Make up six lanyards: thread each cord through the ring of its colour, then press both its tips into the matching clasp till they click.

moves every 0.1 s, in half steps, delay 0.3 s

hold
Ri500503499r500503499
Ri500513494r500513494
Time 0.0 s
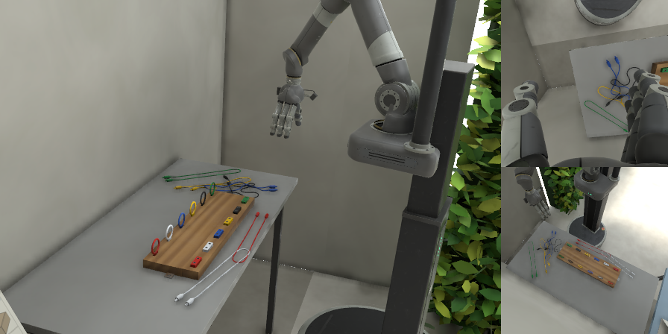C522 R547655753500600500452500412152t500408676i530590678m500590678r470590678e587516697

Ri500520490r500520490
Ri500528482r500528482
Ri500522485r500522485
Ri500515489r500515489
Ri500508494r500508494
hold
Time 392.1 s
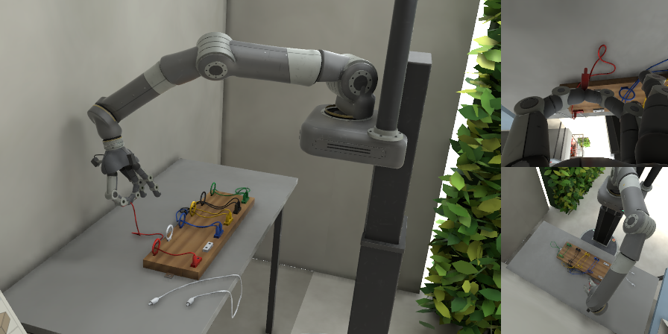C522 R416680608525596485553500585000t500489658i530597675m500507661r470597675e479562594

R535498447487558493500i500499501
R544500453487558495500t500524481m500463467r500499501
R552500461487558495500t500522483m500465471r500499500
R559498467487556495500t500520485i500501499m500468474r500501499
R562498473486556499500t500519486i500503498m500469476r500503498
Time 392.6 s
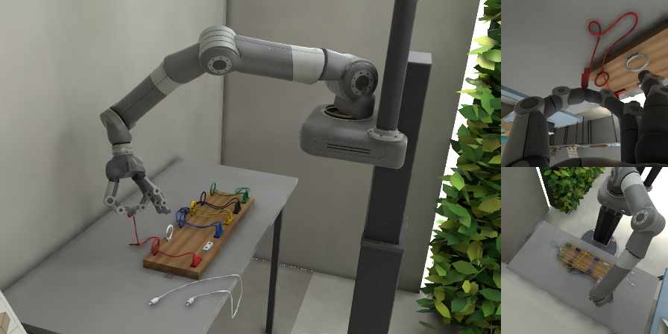C522 R423680590518591462590500543000t500489658i530596676m500507661r470596676e482557587

R564500480485556501500i500504498r500505498
R567502485485558501500t500520485i500504498m500468475e518458492
R567502487485558501500m500468474e517466490
R567504487485558503500t500521484m500467473e515474489
R566506489486556505500e511486486
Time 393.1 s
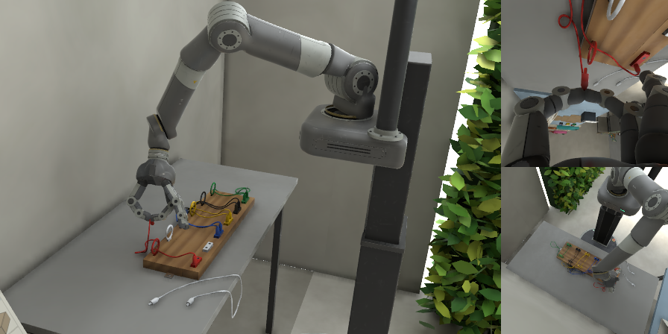C522 R439680582493584447599501489000t500489659i530598675m500507661r470599674e487542583

R566512491488556507500t500522483i500499500m500466472r500499500e507504477
R562518488490558508500m500466471
R558528489490556508500i500499501m500465471r500499500
R553538492491552510500t500523482i500499501m500465470r500499500
R544544496494542509500m500464469
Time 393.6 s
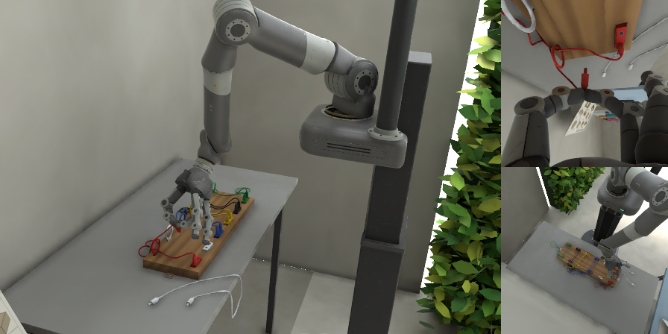C522 R457682579460576449578500438000t500489659i530599674m500507661r470599674e491537578

R534542496496530507500m500465471r500499501e499568459
R521532497499516504500t500521485m500468474
R513522499500506502500t500519486i500501499m500470477r500501500
R504510501r500502499
Rt500518487i500499501m500472479r500499500
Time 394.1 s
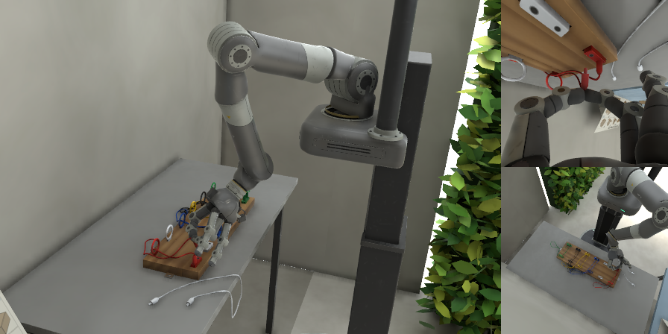C522 R469692577438570466548500412000t500489659i530598675m500507661r470598675e491552568

R500500498500500500500t500515490i500495503m500477484r500495502
Rt500513491m500479486
Ri500496501
R498500500i500499500
R499504498
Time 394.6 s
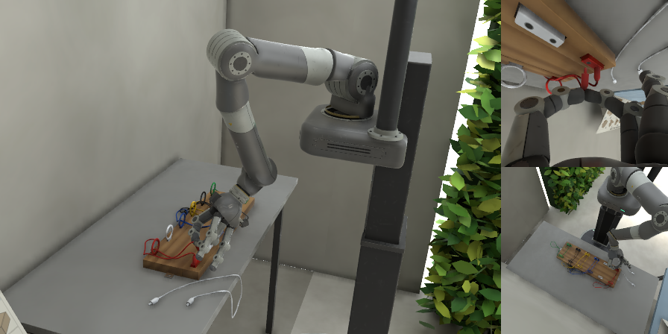C522 R470694577436570467547500412000t500489659i530596676m500507661r470596676e491556566

R499510494
R497512493
R496512493
R495510495
R495508495
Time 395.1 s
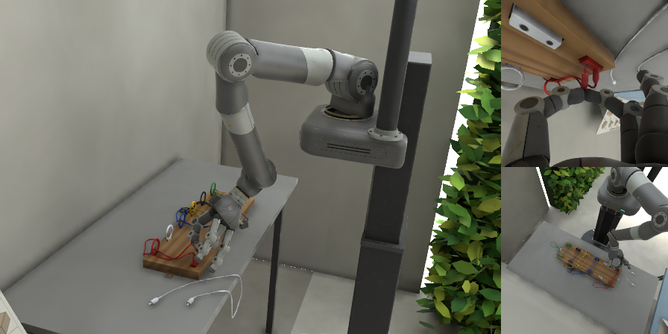C522 R469695577437570466547500412000t500489659i530594676m500507661r470594676e491557566

R493506496
R493506496
R495508497
R494508499t500511493i500501499m500482489r500502499
R501504502498500501500t500509494i500504498m500486491r500505498
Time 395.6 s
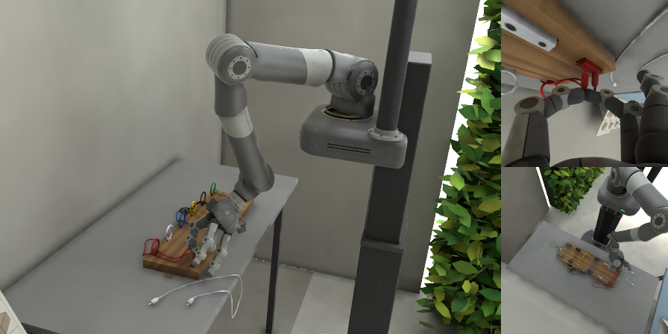C522 R467698575436570466547500412000t500489659i530594676m500507661r470594676e490559565

R509500506497500505500t500506496i500509496m500490494r500509496e502524490
R515500508496500509500t500504497i500513494m500493496r500512493
R519504508496500509500i500514492r500513492
R519506508496500509500i500512492r500512492
R517508508496500507500i500509494r500510494
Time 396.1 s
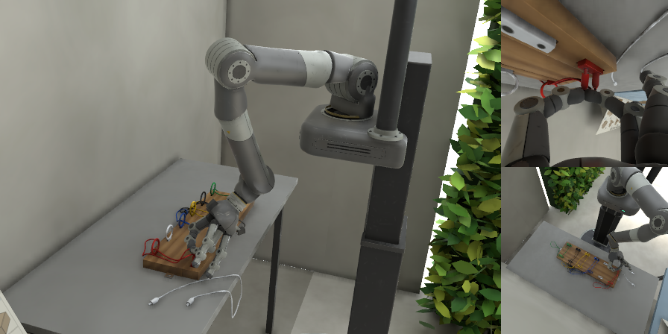C522 R467698575434567465547500412000t500488659i530600674m500508661r470600674e490561565

Ri500507495r500507496
Rr500504497
Rr500502498
hold
hold
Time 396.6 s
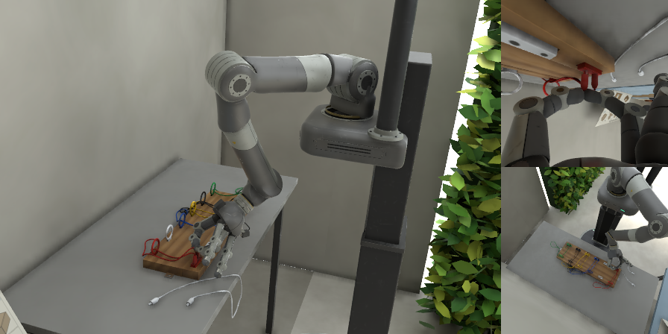C522 R470698576430562463546500411000t500488659i530616664m500508661r470616664e490569563

hold
hold
hold
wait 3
R506504501
R506500501
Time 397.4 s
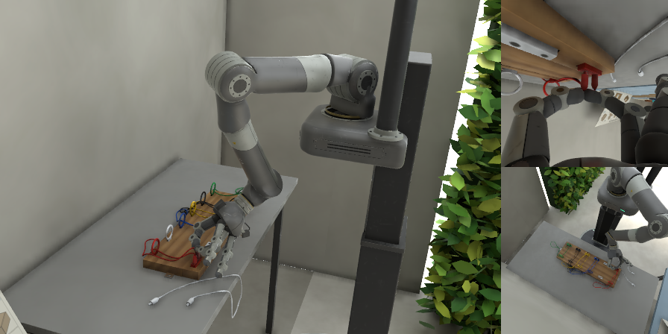C522 R470698576430562463546500411000t500488659i530617663m500508661r470618662e490569563

R504496501
R501494502i500501499
Rt500506497m500492496
Ri500499501m500491495r500499501
Rt500507496i500497502m500490495r500497502
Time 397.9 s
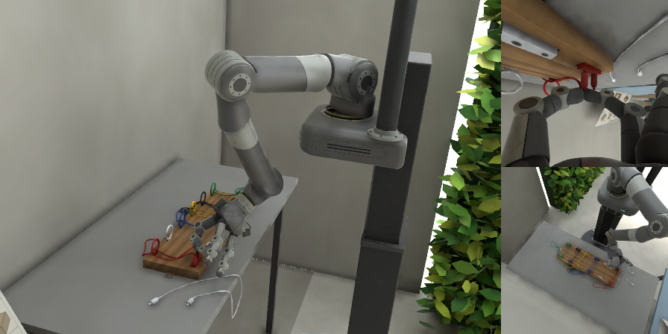C522 R471697576431562463547500411000t500488659i530617663m500508661r470618662e490568563

Ri500495504m500489494r500495504
Rt500508495i500495504r500495504
Ri500495504m500488493r500495504
Ri500495503r500495503
R502502500t500509495i500497502m500487492r500495503
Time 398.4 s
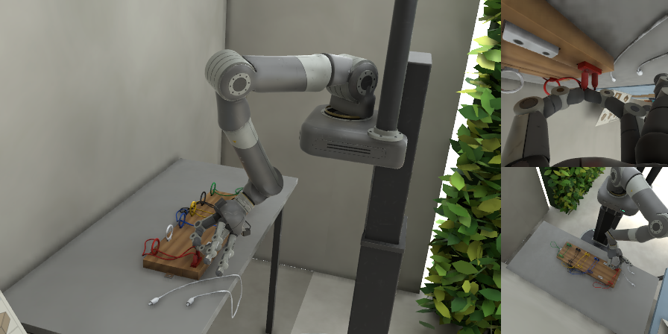C522 R471697577431562463547500411000t500488659i530615664m500508661r470615664e490568563

R504506501t500509494i500497502m500486491r500496502
R502512500t500510494i500497502m500485491r500497502
R502520500r500497502
R502524499e499528494
R504528499t500509495i500500499m500486492r500501500
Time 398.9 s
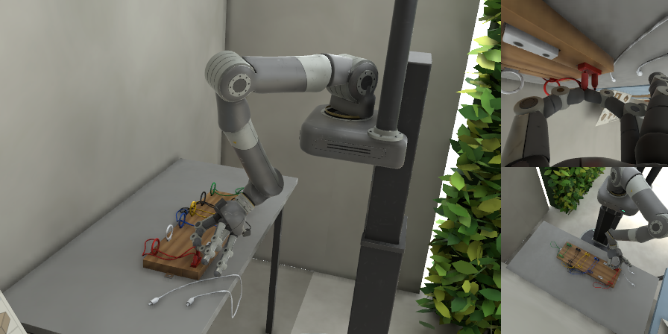C522 R471697577430562463546500411000t500488659i530609669m500508661r470608669e490568563

R500522500i500502498r500503498
R502522500t500510495i500504498m500485492r500504497
Ri500504498r500504497
Rt500510494m500483491
R502512499t500511494i500501499
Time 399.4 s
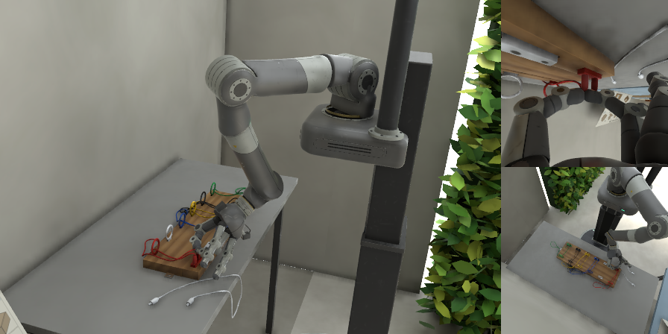C522 R471699577430561463546500411000t500488658i530607670m500508660r470607670e490571563

R502504499m500482490
R502496500
R500488500t500512493m500481489
R498490500i500499500m500482489
Ri500498501m500481488r500499501
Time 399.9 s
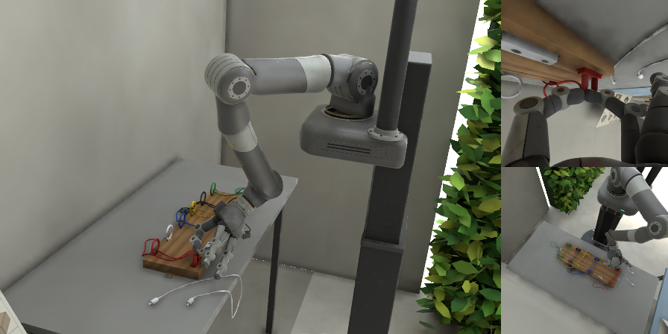C522 R471699577431562464546500411000t500489658i530611668m500508660r470611667e490570563

Ri500495503r500495503
Rt500513492i500494504m500480487r500492505
Ri500494504
R502502499500500502500t500508494i500501499m500487491r500501499
R504504499t500498497i500513491m500501496r500513491
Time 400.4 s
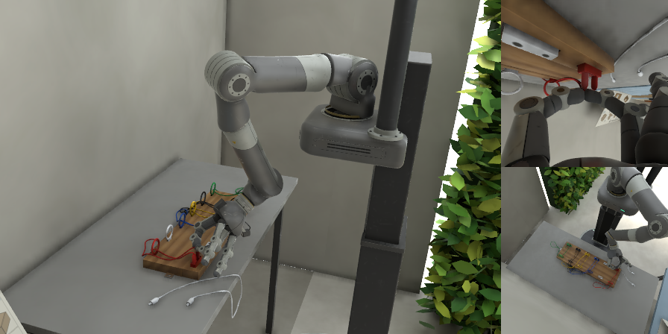C522 R471698577431562463547500411000t500489659i530608669m500508661r470608669e490568563

Rt500490500i500518487m500510499r500519487
Rt500489500i500517488m500512499r500517488
Rt500491500i500509493m500512501
Rt500496500i500504497m500505501
R501494502e503498497
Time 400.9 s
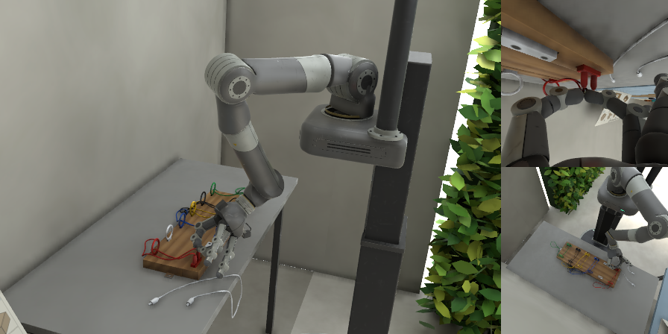C522 R471698576430561463547500412004t500484658i530618662m500512659r470619662e490570563

R505488503e506496493
R509482504e505492495
R509480504e503484495
R503486497500498500500
R495494488500496500500
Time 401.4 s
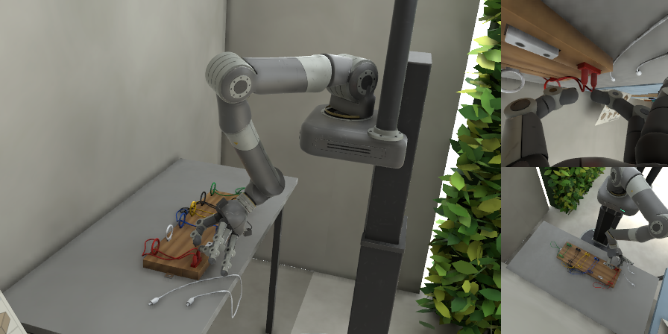C522 R472696577430561463547500412018t500478658i530625657m500520660r470624657e491569562

R487496478500488498500
R484496474503478495500
R484496474506466493500e503470503
R484498474506454491500e501470506
R487500478509448490500e500472508
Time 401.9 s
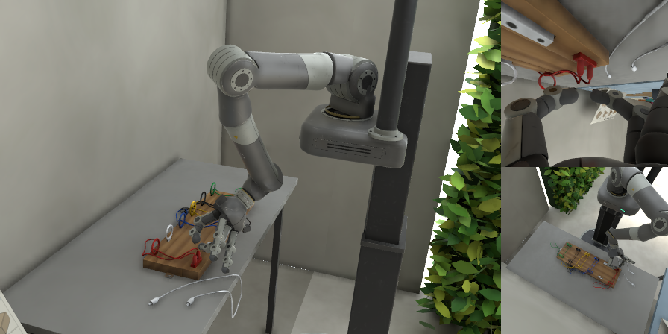C522 R471693574433562459553500415018t500478658i530625657m500520660r470624657e492565562

R488498483511446490500e503474505
R489498485512444491500e503476505
R489500485512444493500e504480499
R489500485514444495500
R490500483515444495500
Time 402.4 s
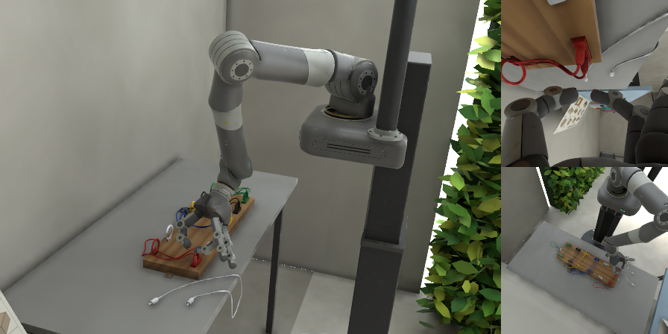C522 R468693567463571440585500447018t500478658i530625657m500520660r470624657e492557563

R488500481515444497500
R488500481515444499500e510502482
R490500483514444501500e514506475
R490500483514444501500e517508471
R490500481514446503500
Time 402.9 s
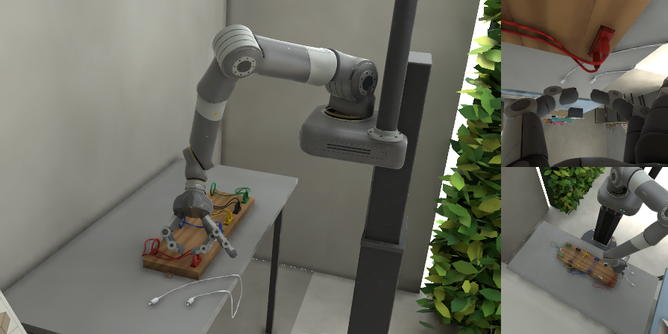C522 R466694563496579439600501494018t500478658i530625657m500520660r470624657e494553561

R490500481513446505500
R490502481513444507500
R488502481512444509500
R488500481512444509500
R490500481510446511500
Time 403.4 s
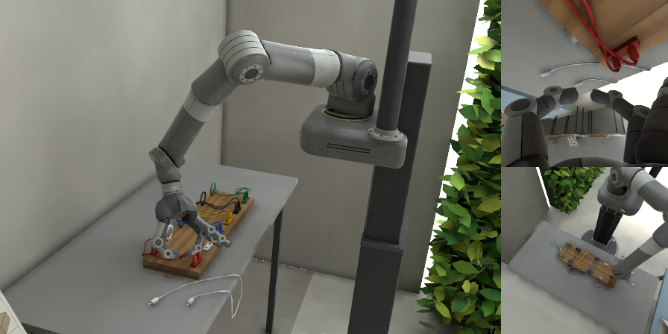C522 R463694558524588458586501551018t500478658i530625657m500520660r470624657e498555555

R492502484507446512500e523510471
R490502483507444512500e528510468
R490502481507444514500
R490502481505446515500
R490502481503446515500
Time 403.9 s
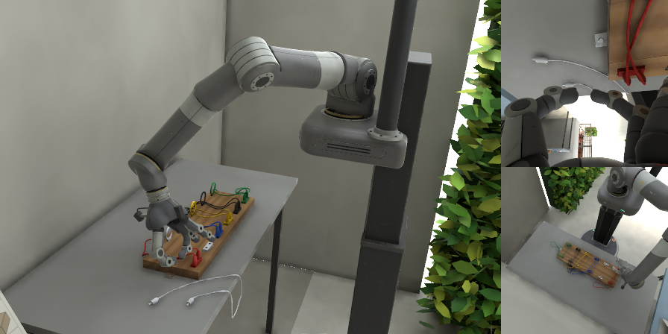C522 R460694554531593483547501588018t500478658i530625657m500520660r470624657e503558547

R490502483503444515500
R490502483501444515500
R490504481499446514500
R492506484497446514500
R492506484495444513500
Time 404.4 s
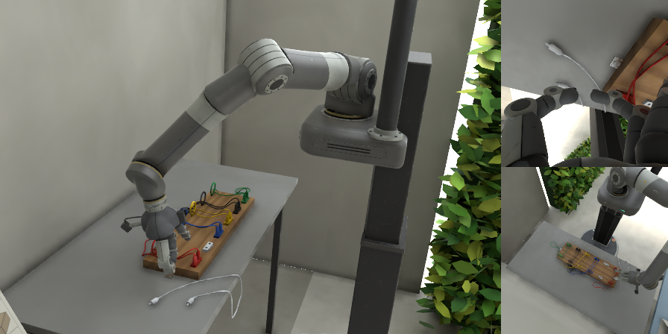C522 R457695549522598501494500600018t500478658i530625657m500520660r470624657e510558541

R492506484495444513500e511482496
R491508486493446513500e504486501
R492514484491450510500
R489520485491456510500
R488524483492466508500
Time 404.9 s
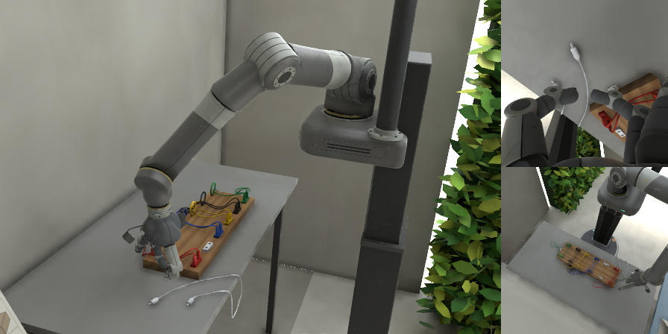C522 R454697544508600505443500582018t500478658i530625657m500520660r470624657e514554539

R490524483495476505500
R495520488498486501500
R496514493
hold
R500502500
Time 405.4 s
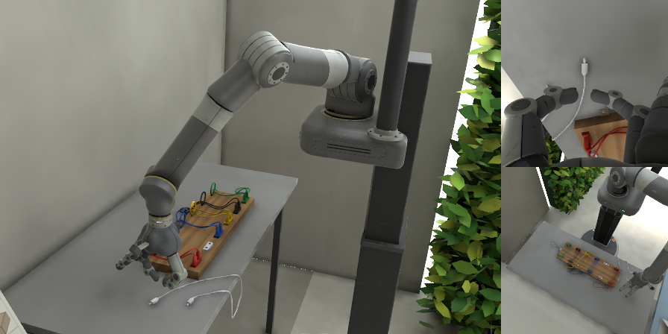C522 R451702540500600500419500559018t500478658i530625657m500520660r470624657e510554542

hold
hold
R500510500500498500500
R500520502
R500532502500498500500
R500538502500496500500
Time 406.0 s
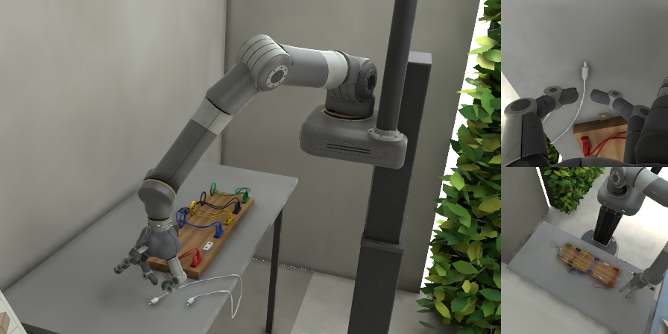C522 R450705539500600500418500557018t500478658i530625657m500520660r470624657e509556542

R501534502
R500522500t500505500m500496500
R500514500t500506500m500495500
R500510500m500495500
Rt500504500m500495500
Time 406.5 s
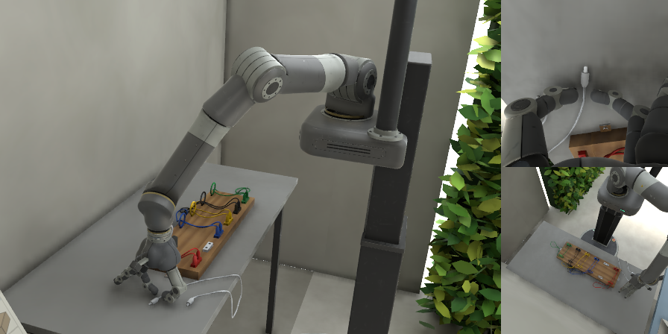C522 R450713539500600500416500555018t500478658i530625657m500520660r470624657e507563543

Rt500503500m500495500
Rt500503500m500495500
Rt500503500m500495500
Rt500504500m500495500
Rt500504500m500495500
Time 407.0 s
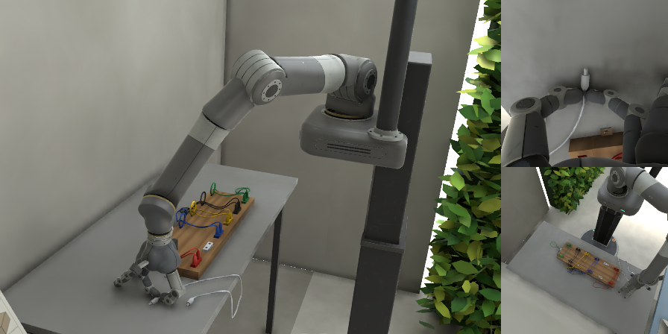C522 R450715539500600500416500555004t500485658i530625657m500512660r470624657e507564543

Rt500504500m500495500
Rt500504500m500495500
Rt500504497m500492495
Rt500514490i500496503m500478484r500497503
R502500500t500523483i500493506m500466471r500493506
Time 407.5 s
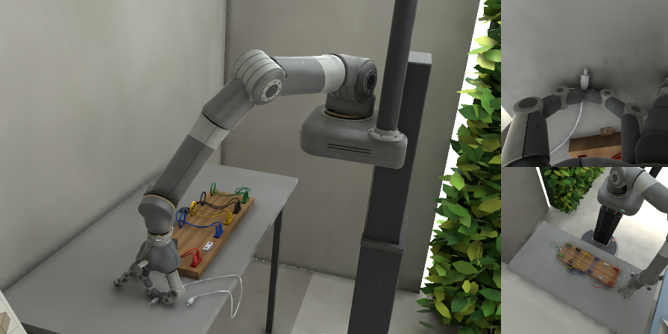C522 R450715539500600500416500555000t500488658i530625657m500508660r470624657e507564543

R500492500t500525481i500492507m500463467r500491508
R500476500i500492506r500492507
R500460500t500522484i500492506m500466472r500492506
R500448500t500519486i500492506m500470476r500490507
R502444500t500516489i500492505m500474481r500492505
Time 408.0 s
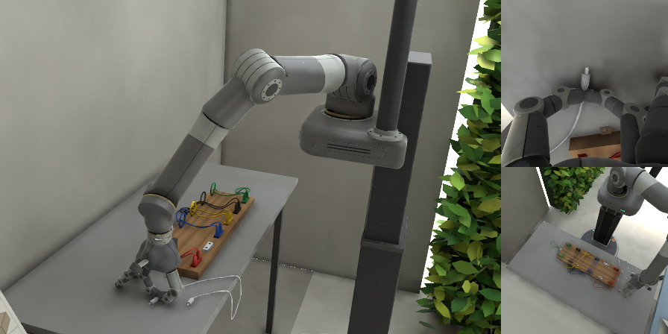C522 R450713539500600500416500555000t500489658i530618663m500507660r470618663e507564543

R502454500t500515490i500492505m500475483r500493505
R500468502t500516489i500495503m500473481r500495503
R498484501t500518487i500495503m500472478r500496502
Ri500495503m500471478r500500499
Ri500496502r500499500
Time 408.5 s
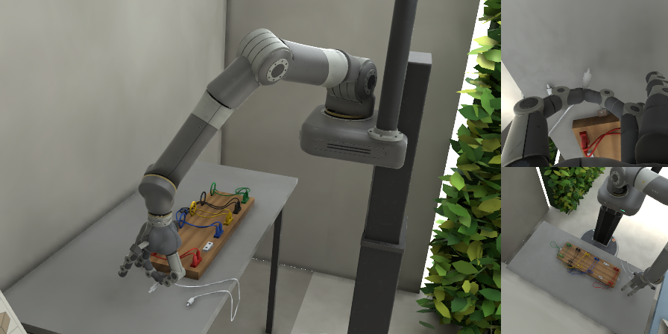C522 R451700539500600500416500555000t500489658i530605671m500507661r470606671e509553543

Rt500519486m500470477r500497502
Rm500470476r500494503
Rt500520486i500498501m500469476r500495502
Rt500520485m500469475r500498501
Rt500521485m500468474r500497501
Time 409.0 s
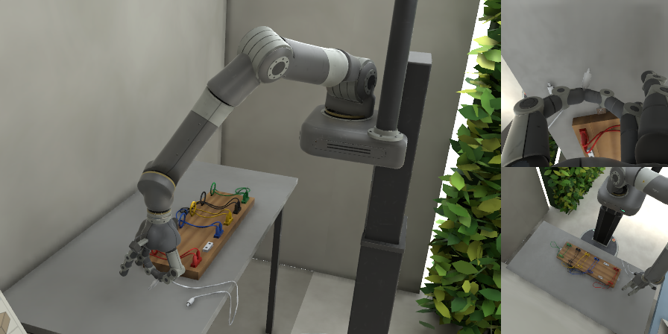C522 R450699539500600500416500555000t500489658i530600674m500507661r470603673e510551543

Rt500521484m500467473r500497501
Ri500499500r500497501
Rr500498500
Ri500499500
Rt500518487i500496502m500471478r500497501
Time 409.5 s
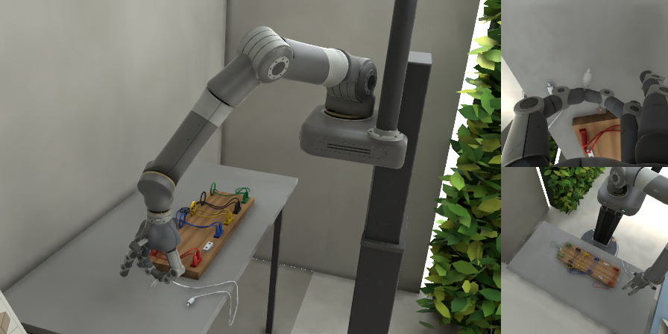C522 R450699539500600500416500555000t500489658i530599675m500507661r470595676e510551543

Rt500515489i500493503m500475482r500495502
Rt500513492i500495502m500479486r500496502
Rr500499501
R498498501t500514491m500478485r500502499
R490498506500498502500t500515490i500502499m500477484r500503499
